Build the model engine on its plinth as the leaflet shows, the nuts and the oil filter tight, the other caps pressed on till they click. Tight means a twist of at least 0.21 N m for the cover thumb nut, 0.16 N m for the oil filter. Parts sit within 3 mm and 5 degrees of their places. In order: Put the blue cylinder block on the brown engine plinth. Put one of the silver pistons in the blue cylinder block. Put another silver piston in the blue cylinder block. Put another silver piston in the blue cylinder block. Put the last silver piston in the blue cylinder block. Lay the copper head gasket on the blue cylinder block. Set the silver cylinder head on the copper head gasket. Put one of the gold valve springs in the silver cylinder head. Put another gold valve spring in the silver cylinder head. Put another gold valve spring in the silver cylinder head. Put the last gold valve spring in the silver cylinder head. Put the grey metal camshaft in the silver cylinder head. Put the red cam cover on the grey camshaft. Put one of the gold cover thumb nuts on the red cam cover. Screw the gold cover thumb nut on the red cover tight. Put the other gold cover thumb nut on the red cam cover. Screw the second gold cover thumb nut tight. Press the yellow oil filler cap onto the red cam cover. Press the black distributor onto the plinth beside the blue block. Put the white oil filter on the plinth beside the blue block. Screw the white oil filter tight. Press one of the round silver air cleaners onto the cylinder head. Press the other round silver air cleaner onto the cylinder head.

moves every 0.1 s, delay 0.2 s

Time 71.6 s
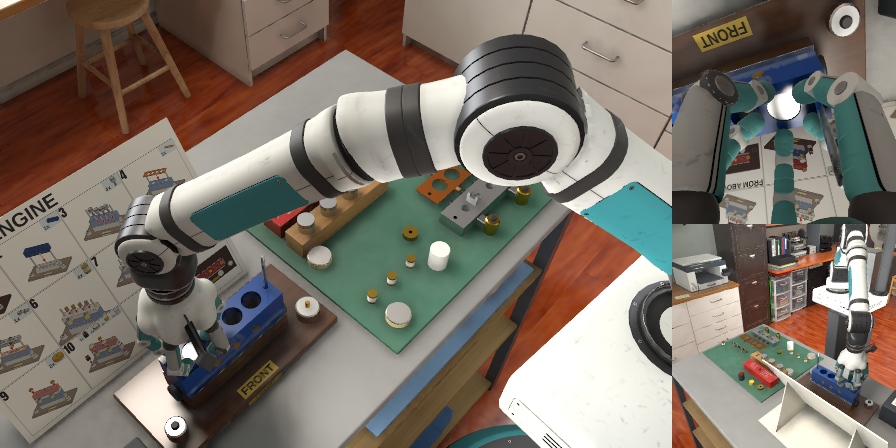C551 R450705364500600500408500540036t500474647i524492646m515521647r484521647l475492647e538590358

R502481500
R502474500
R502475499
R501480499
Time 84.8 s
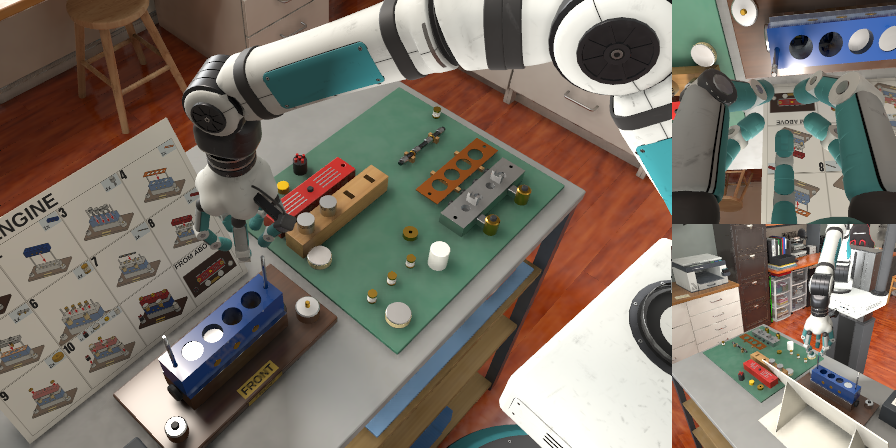C551 R473681403499600500401500510038t500473647i525492646m516521647r484522647l475492647e559573371

R529513551501485500500
R527519548501486500500
R520527536501490500500
R513532522500493500500
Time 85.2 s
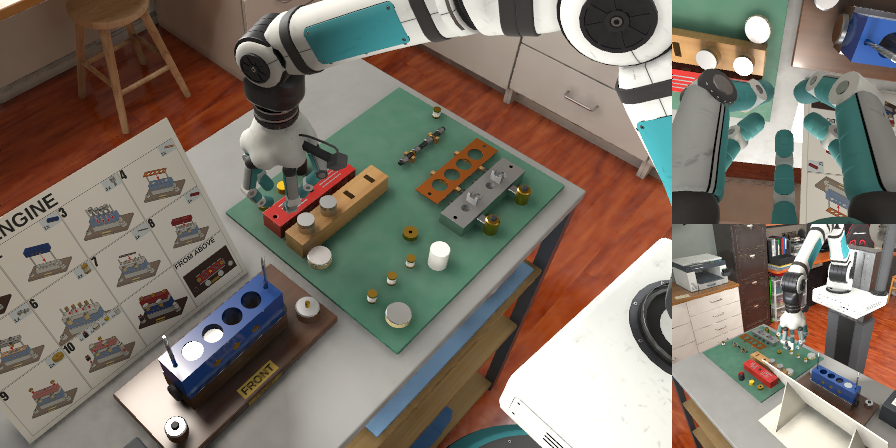C551 R485686425500600500401500488038t500473647i525492646m516521647r484522647l475492647e562574380

R507528510
R503520503
R502510499
R502503499501500500500
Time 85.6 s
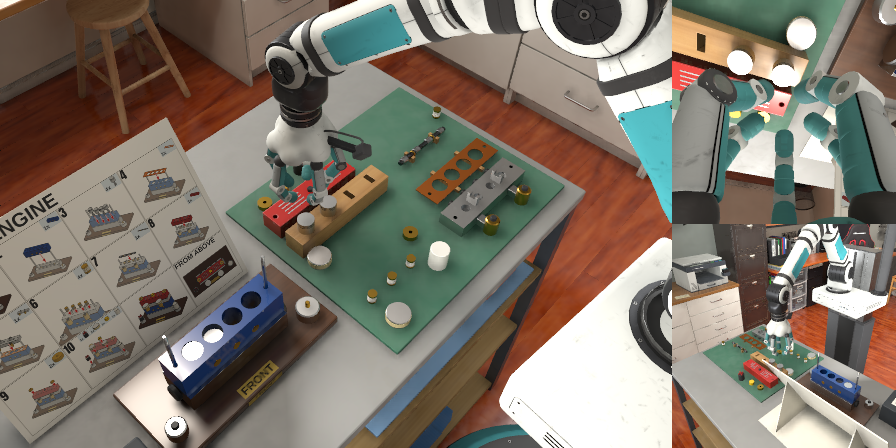C551 R488698432500600500402500482038t500473647i525492646m516521647r484522647l475492647e559578385

hold
R501498500
hold
hold
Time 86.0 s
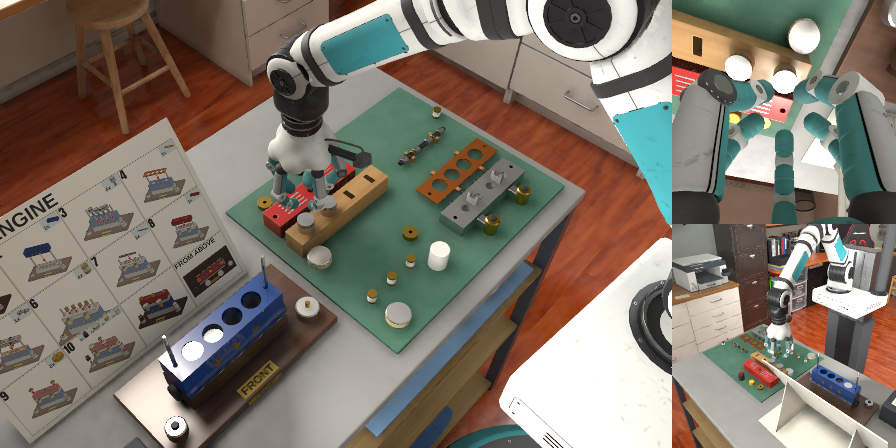C551 R488699432500600501402500482038t500473647i525492646m516521647r484522647l475492647e558579385

R501508500
R501518500
R500525500
R501527500
R501524500500500501500
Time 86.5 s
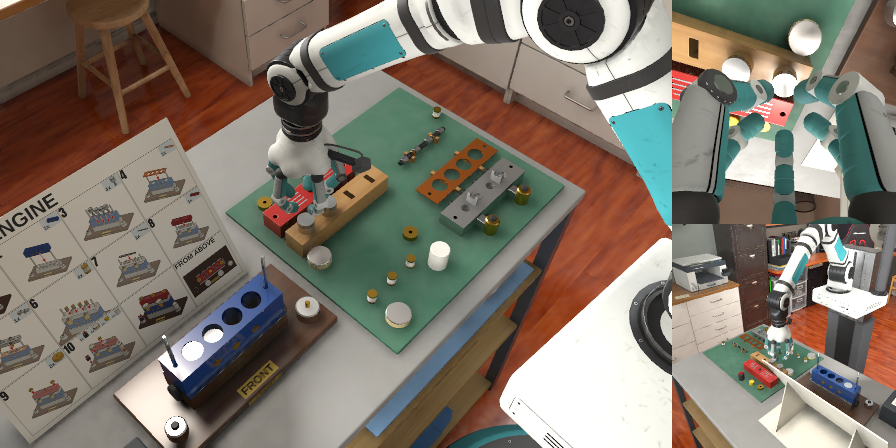C551 R488705432500600501402500482038t500473647i525492646m516521647r484522647l475492647e556582387

R502519500
R502514499
R502510499
R501505500
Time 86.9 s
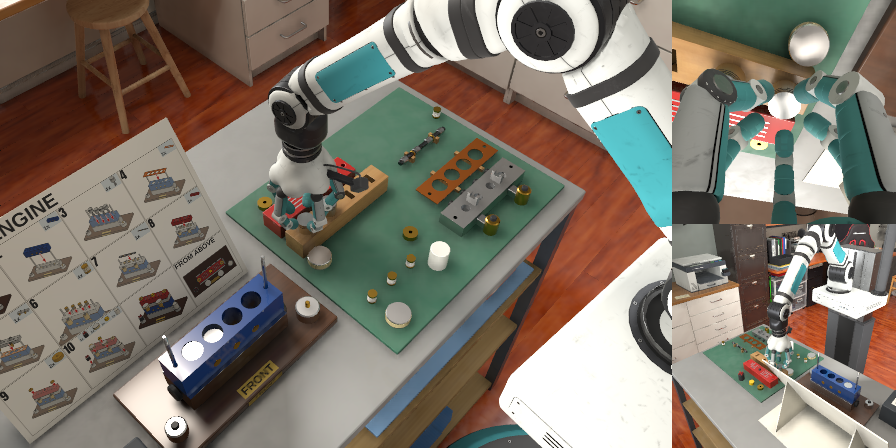C551 R488715432500600500402500482038t500473647i525492646m516521647r484522647l475492647e553586389

hold
hold
Rt500502500i499500500m499499500r501498500l502500500
Rt500506500i495501500m497496500r503496500l505501500
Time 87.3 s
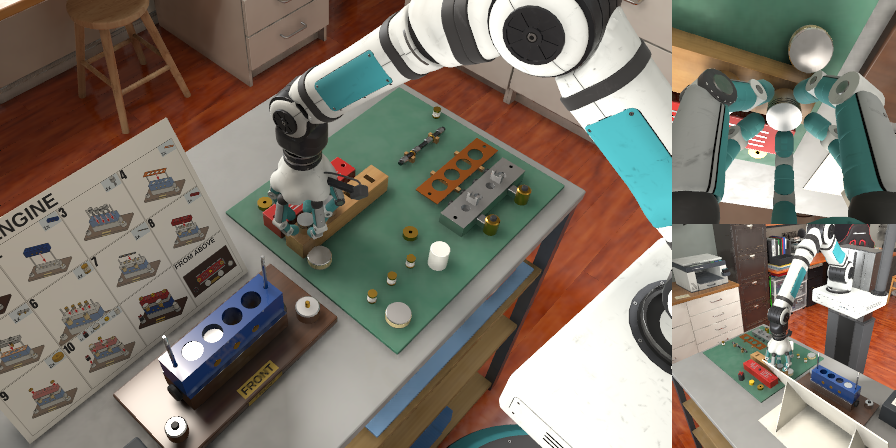C551 R488717432500600500402500482037t500473647i525492646m516521647r484522647l475492647e552587389

Rt500509500i492502500m495493500r505493500l509502500
Rt500508500i490503500m494491500r506492500l505502500
Rt500501500i495502500m499500500r503495500l506502500
Rt500504497i496501497m497496497r502497497l505502497
Rt500508495i491503494m494492494r505493494l510503494
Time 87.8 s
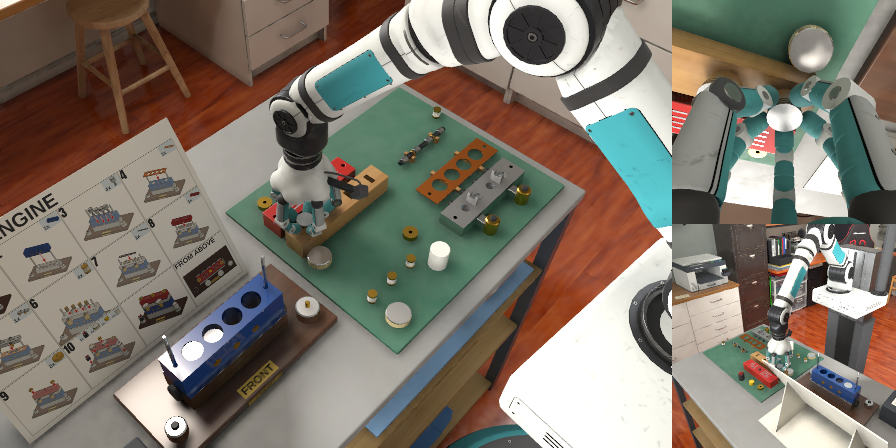C551 R488717432500600500402500482026t500479648i520493648m513518648r488517648l480493648e552586389

Rt500511495i486505492m491487492r508489492l514505492
Rt500508497i490503495m494491495r506492495l510503495
hold
hold
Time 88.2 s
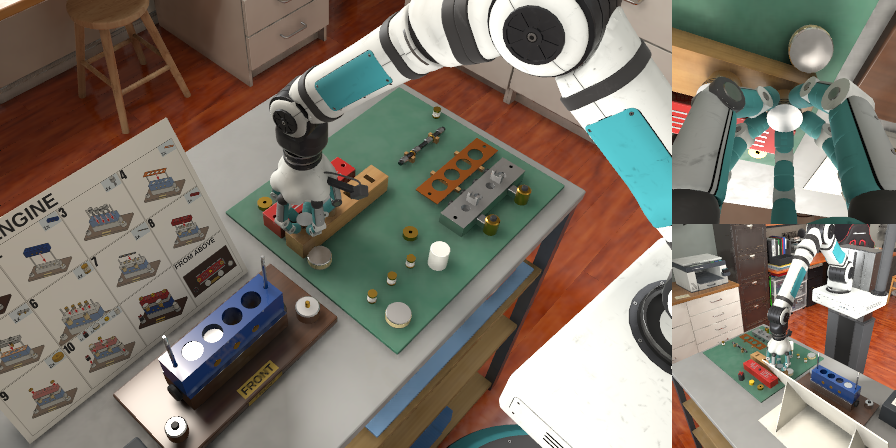C551 R488717432500600500402500482025t500480647i520494647m512517647r488517646l481494647e552587389

R502489500
R502478500
R501464499
R500454497
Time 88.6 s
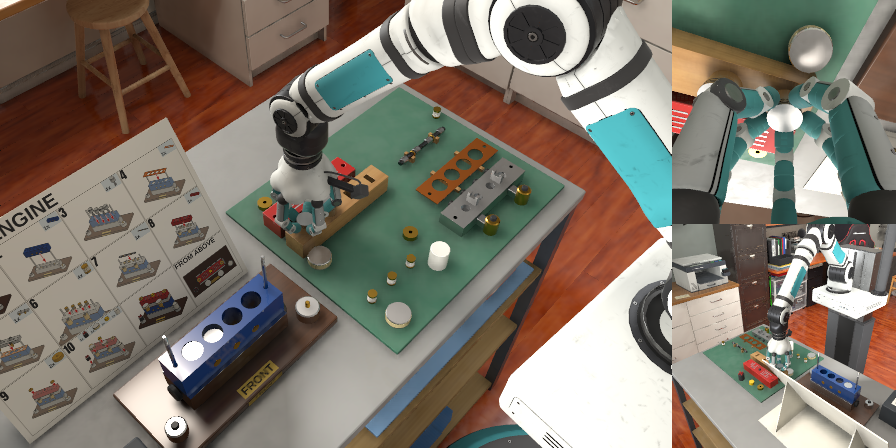C551 R488714432500600500402500482025t500480647i520494647m512517647r488517646l481494647e554584388

R497447493
R495444487
R491446478t500508496i489504494m493489494r507491495l511503494
R488450471t500509495i488504493m492488493r508490494l513504493
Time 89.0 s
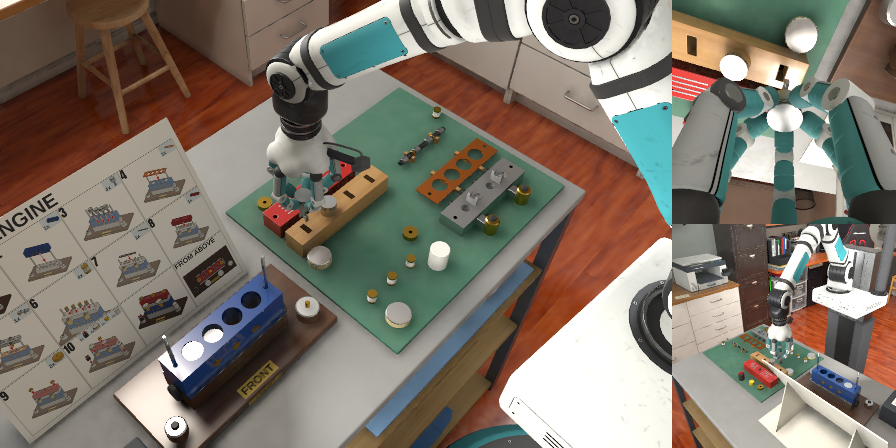C551 R486691429499600501402500482025t500480647i520494647m512517647r488517646l481494647e561575382

R484457464t500510494i487504492m491487492r508489493l514504492
R481463459499499500500t500510495i487504493l514504493
R479471454
R478478450m492487492
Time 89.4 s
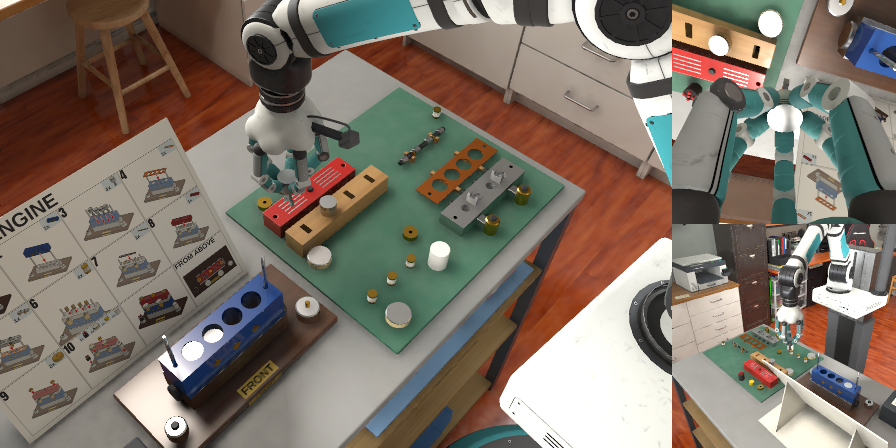C551 R481674416500600501402500482025t500481646i519494646m512517647r488517646l481494646e565570373

R477489448
R477499448
R479512452
R482525459
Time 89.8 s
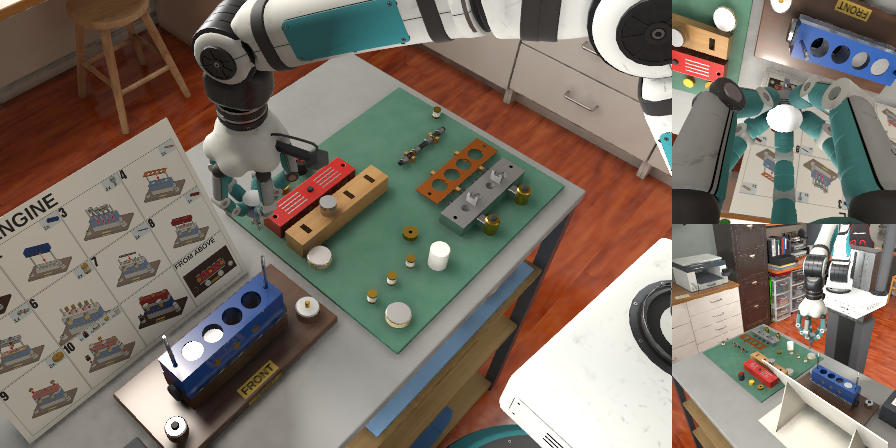C551 R469667391500600500402500481024t500480647i519493646m512517647r488517646l481494647e562570365

R489539473500499500500
R495548487500498500500
R499549496
R501544499
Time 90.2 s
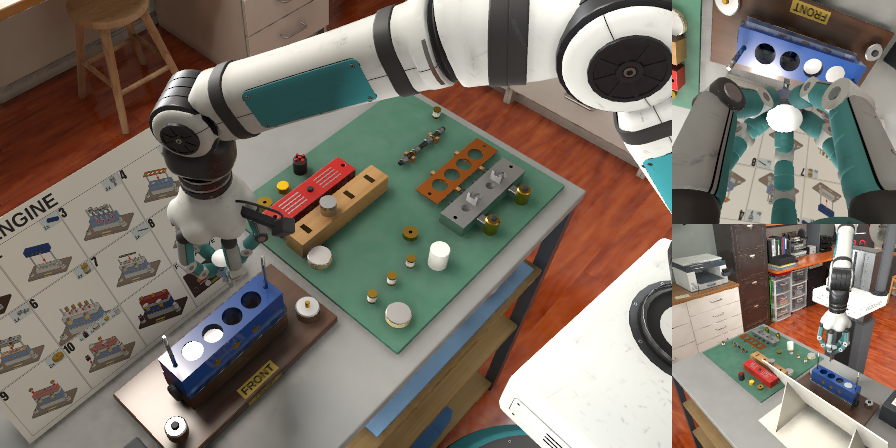C551 R463683379501600501402501480024t500480647i519493646m512517647r488517646l481494647e553576362

R502532500
R502520500
R502509500
R502502500
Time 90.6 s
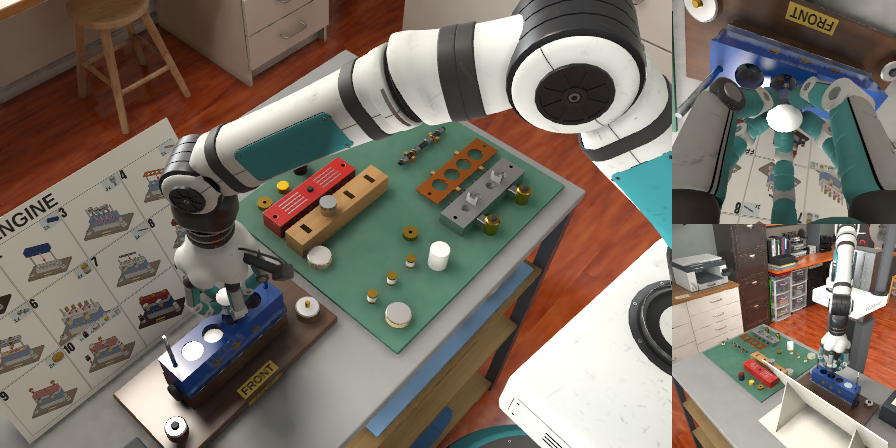C551 R462698379500600500402500479024t500480647i519493646m512517647r488517646l481494647e547581363

hold
hold
R502499500500499501500
R502501500
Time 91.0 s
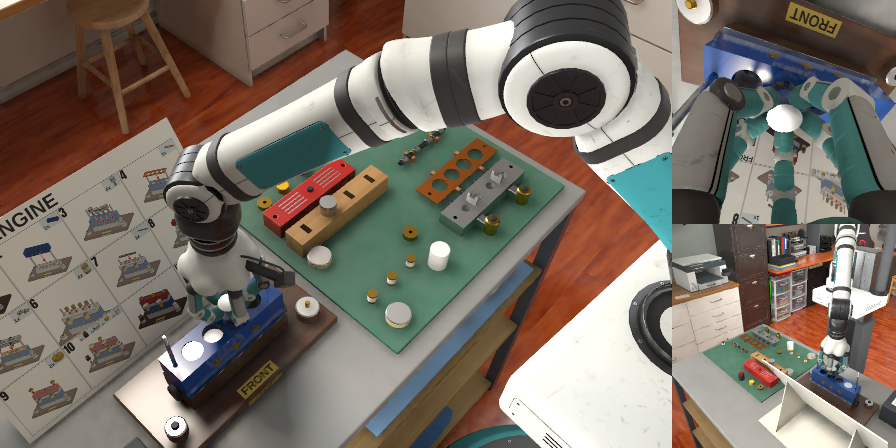C551 R463699379500600500402500479024t500480647i519493646m512517647r488517646l481494647e547581363

R502502500
R502503500
R502502500
R502502501
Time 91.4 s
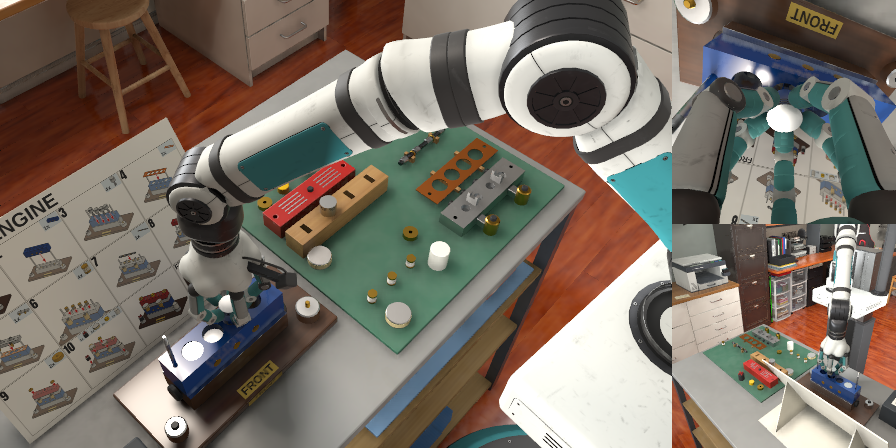C551 R463701379499600500402500479024t500480647i519493646m512517647r488517646l481494647e547581363

R502503501
R502504500
R501504499
R501504500
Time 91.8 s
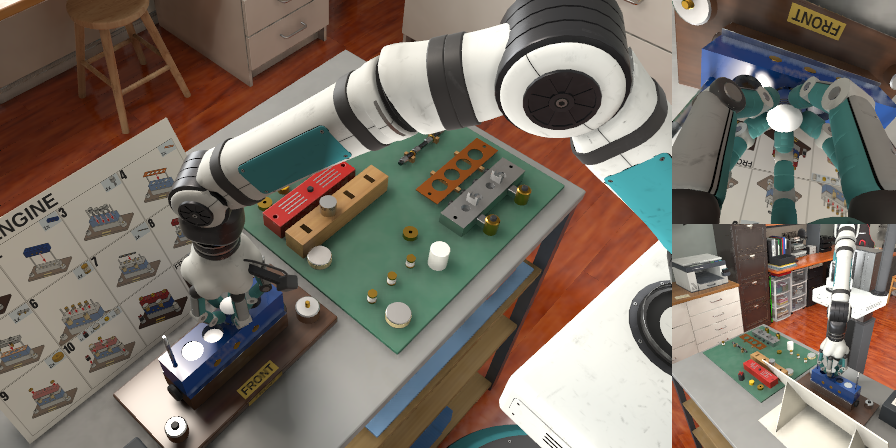C551 R463703379500600500402500479024t500480647i519493646m512517647r488517646l481494647e546582363

R501504500
R502503500
R502502500
hold
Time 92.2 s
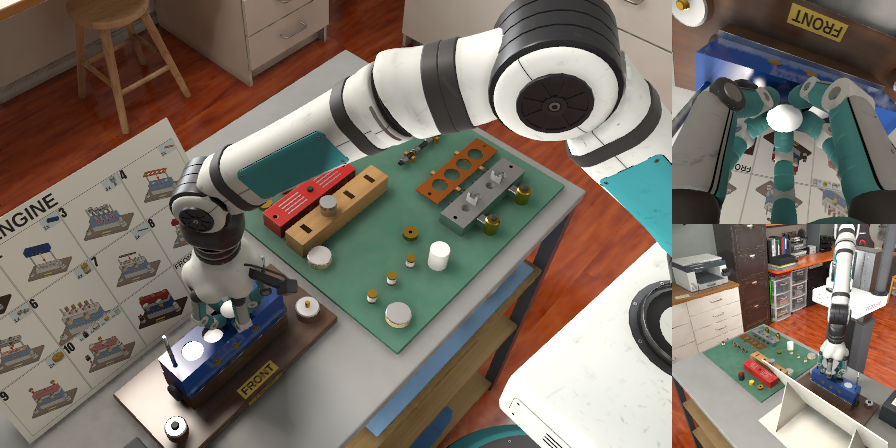C551 R463705379499600500402500479024t500480647i519493646m512517647r488517646l481494647e545583364

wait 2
Rt500505498i493503497m496493497r504495497l507502497
Rt500501500i499500500m500499500r500499500l501500500
Rt500499500i501500500m500501500r500501500l499500500
hold
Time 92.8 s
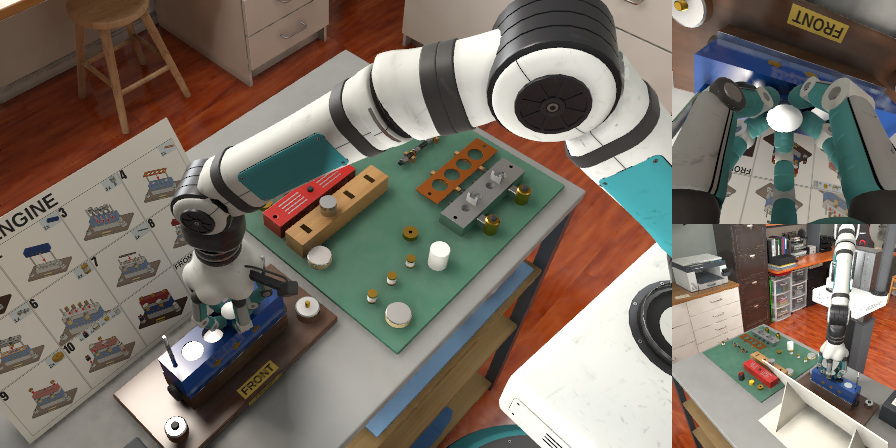C551 R463705379499600500402500479027t500479647i521493647m513518647r487517647l480493647e545583364

Rt500499499i500500499m500500499r500500499l499500499
Ri501500499m501500499r499501499
Rt500496499i504499499m503503499r497503499l496499499
Rt500497500l497499500
Rt500497500i502499500m501502500r499502500l496499500
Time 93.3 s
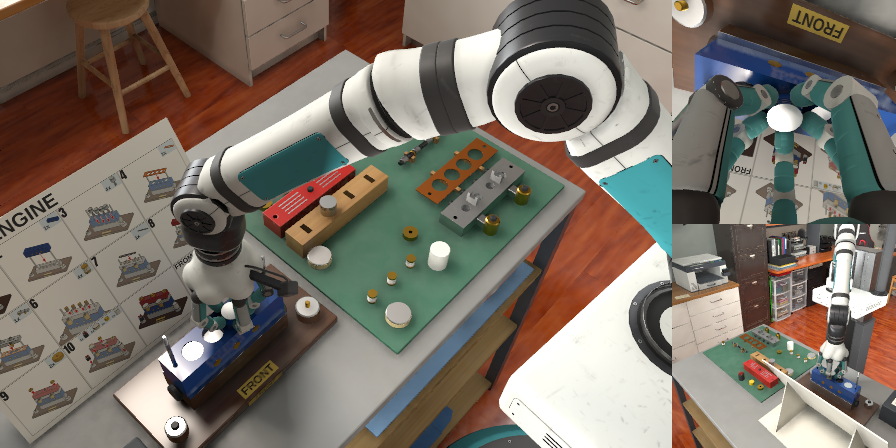C551 R463705379499600500402500479031t500477646i522493646m514519646r486519646l479493646e545583364

Rr500501501
R501495500i500500501r500500501
R501489500
R501481499
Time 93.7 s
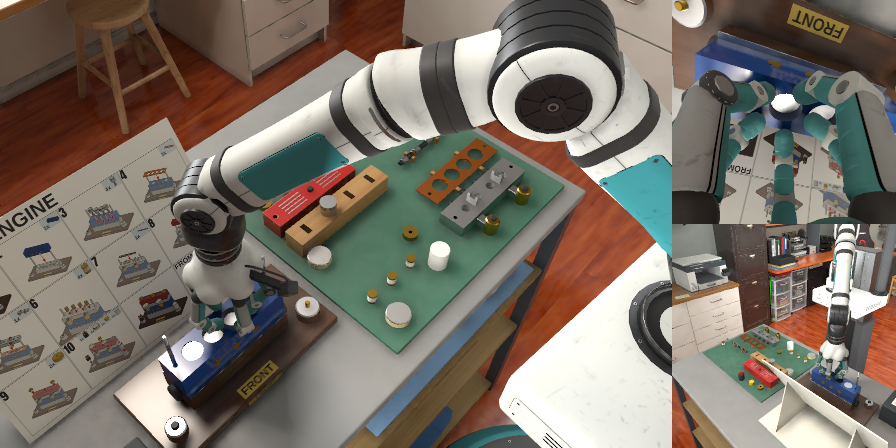C551 R463705379500600500402500479036t500474646i525492646m516521646r485521646l475492646e546583364

R502475499
R502475500
R502480500
R501488500
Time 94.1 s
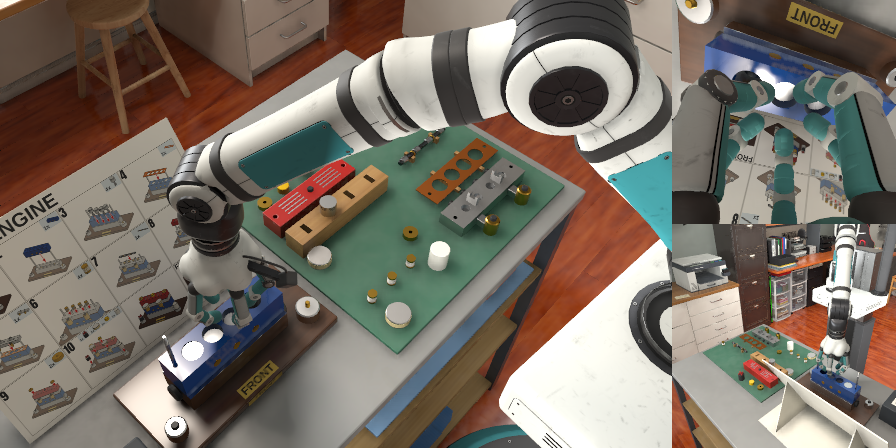C551 R463696379499600500402499479036t500474646i525492647m516521646r485521647l475492646e549579363

R501494500
hold
hold
R502490500t500499500i501500500m500501500r499501500
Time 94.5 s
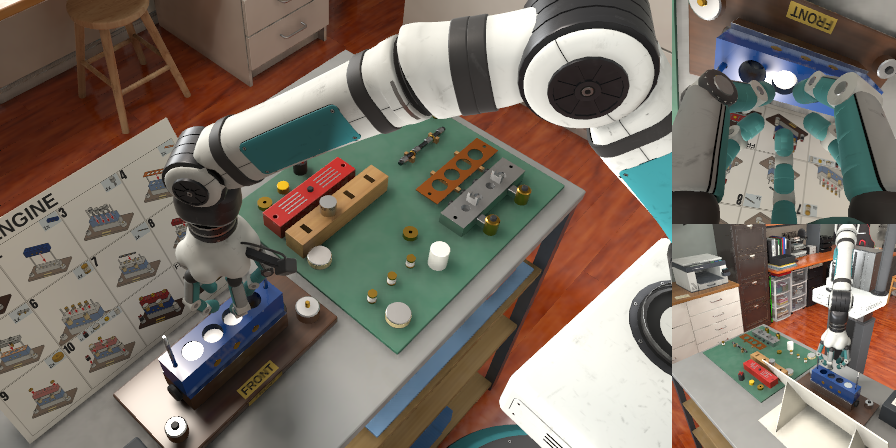C551 R463693379499600500402499479036t500474646i525492647m516521646r485521647l475492646e550578363

R502480501
R506472508
R511470518
R519474532
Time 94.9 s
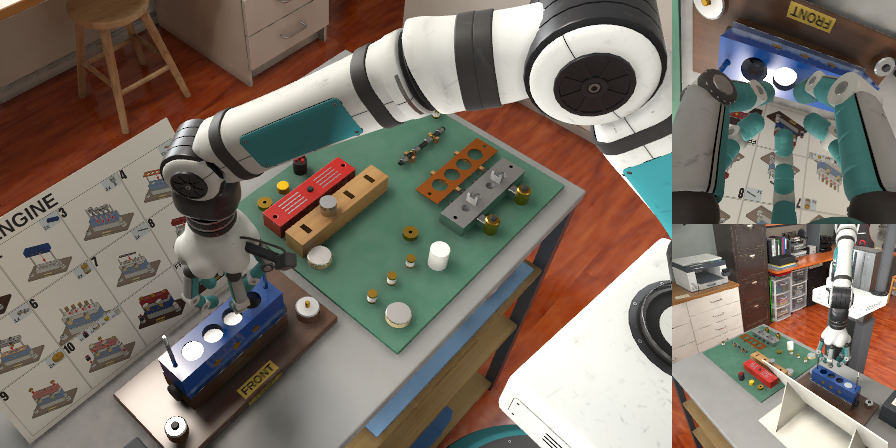C551 R463687379499600500402499479037t500473646i525492647m516522646r484522647l475492646e553575363

R525481543
R528489549500501500500
R530495550
R530500551500501499500
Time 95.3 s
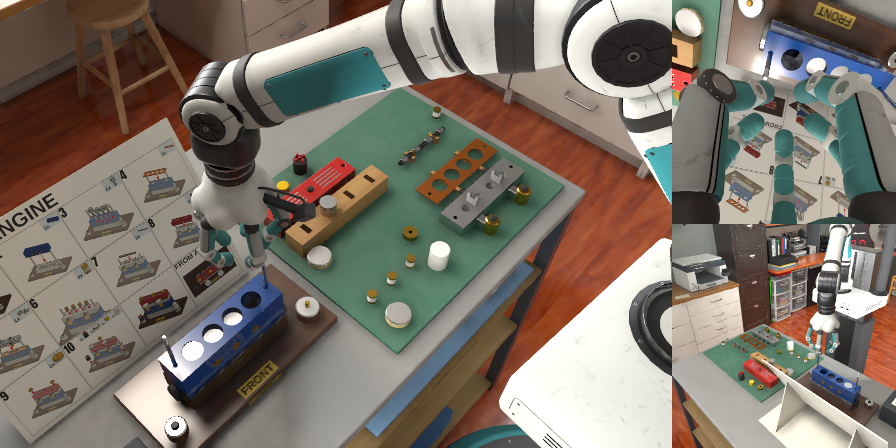C551 R473677397499600500402499479038t500473646i525492647m516522646r484522647l475492646e561571368

R529504551
R529509550
R529514549
R528520547
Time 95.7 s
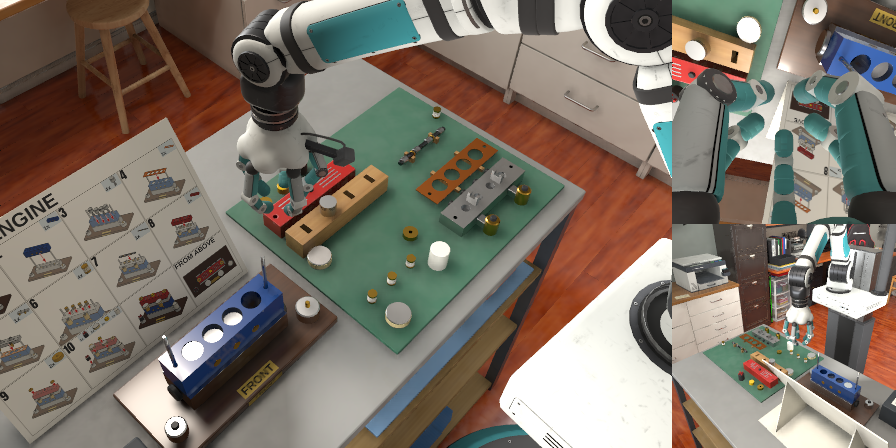C551 R484679417500600500402500480038t500473646i525492647m516522646r484522647l475492646e565570376

R526526544
R520531535
R515532525
R509527513501501500500
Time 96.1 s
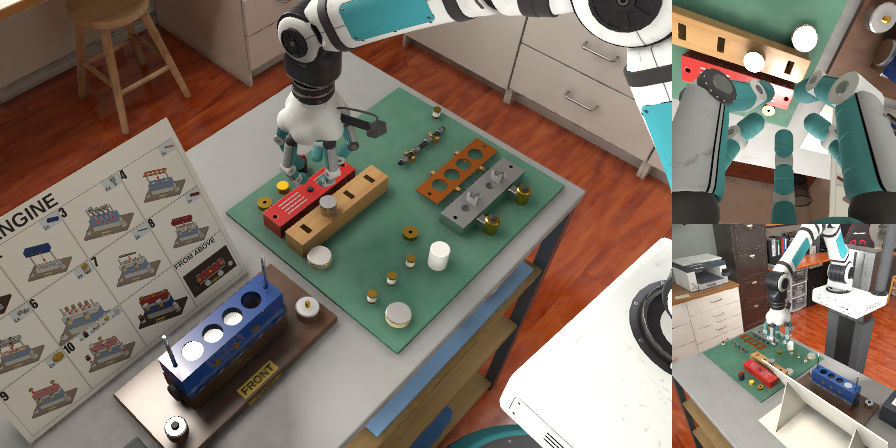C551 R496691438500600499402500480038t500473646i525492647m516522646r484522647l475492646e565575385

R505518505501502500500
R502509500
hold
hold
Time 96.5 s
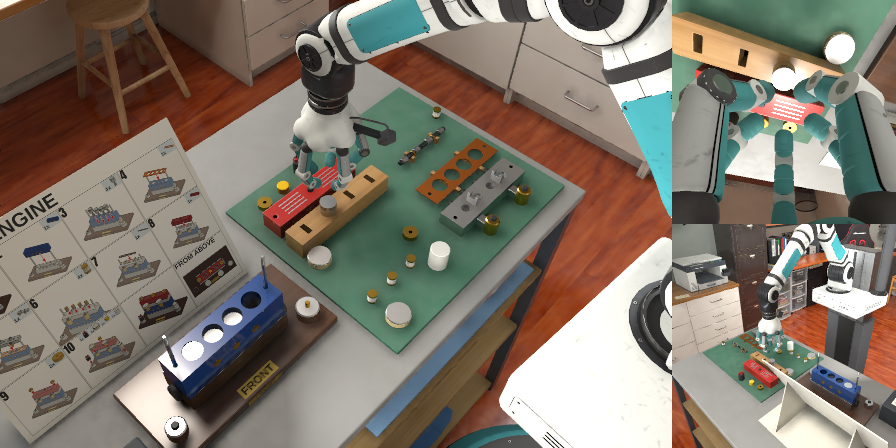C551 R498700442500600500402500482038t500473646i525492647m516522646r484522647l475492646e563578389

hold
R501508500
R501517500
R501525500
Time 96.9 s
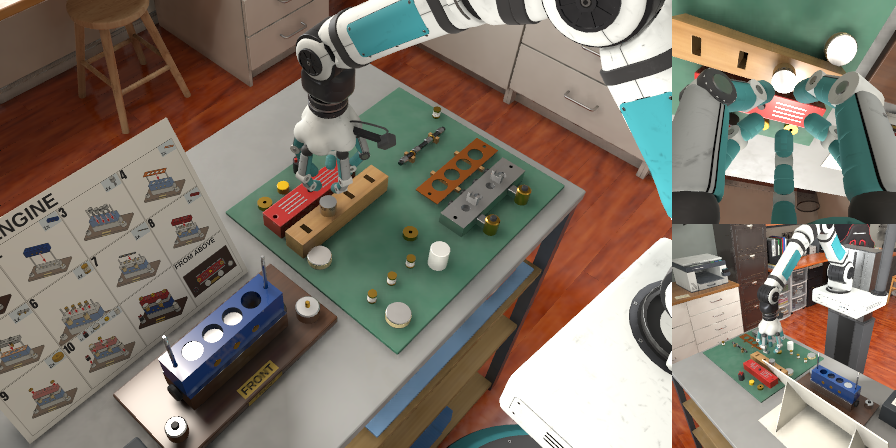C551 R498702442500600500402500482038t500473646i525492647m516522646r484522647l475492646e562578389

R501526501500501501500
R502524500
R502519500
R501513500
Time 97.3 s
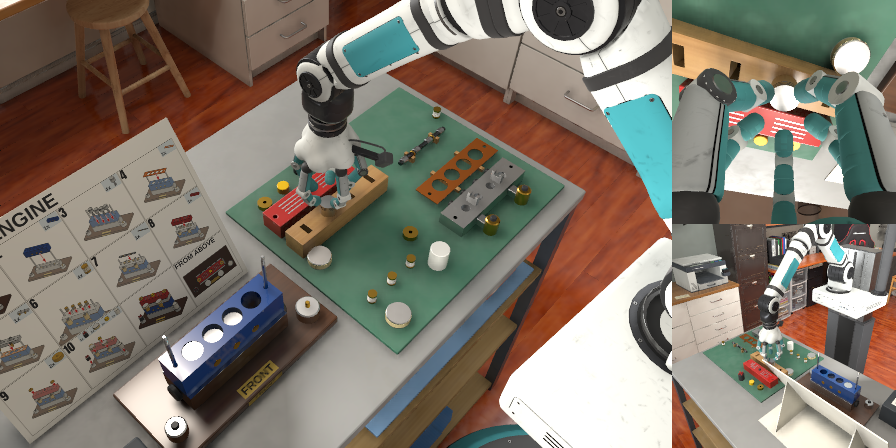C551 R497712442500600500402500482038t500473646i525492647m516522646r484522647l475492646e558583393

R501509500
R501505499
hold
R502499500
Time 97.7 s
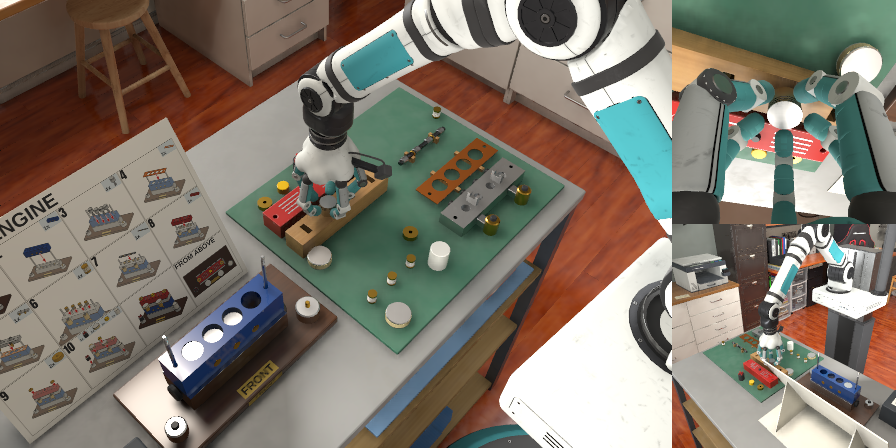C551 R497717442500600500402500482038t500473646i525492647m516522646r484522647l475492646e557586394

Rt500501500i498500500m500499500r501499500l501500500
Rt500504500i495502500m498496500r503496500l505501500
Rt500508500i492503500m496493500r505493500l508502500
Rt500510500i490503500m494492500r506491500l510503500
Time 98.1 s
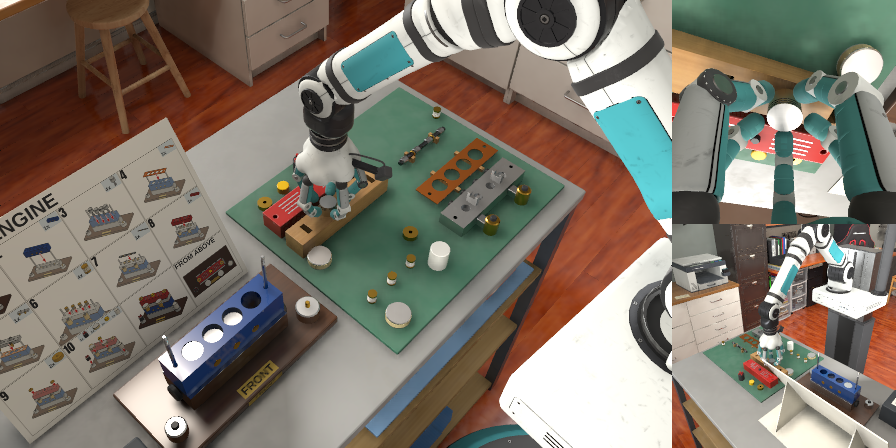C551 R498717442500600500402500482033t500476646i523493647m515520646r486520647l477492647e557586394

Rt500504500i494502500m497496500r503496500l505502500
Rt500501498i495501497m498497497r503497497l503501497
Rt500505496i490503493m494493494r506492494l509503494
Rt500509495i486505491m492489492r509488491l514504492
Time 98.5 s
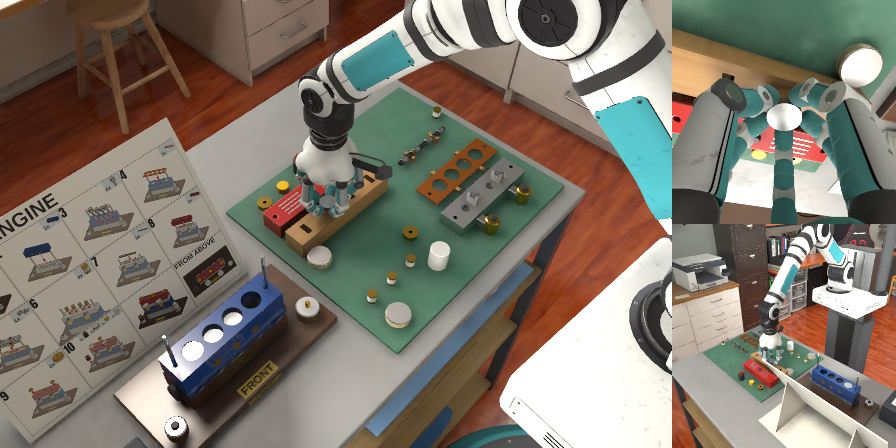C551 R498717442500600500402500482026t500479647i520494648m513517647r487517647l480493647e557585394

Ri486505492
Rl513505493
hold
hold
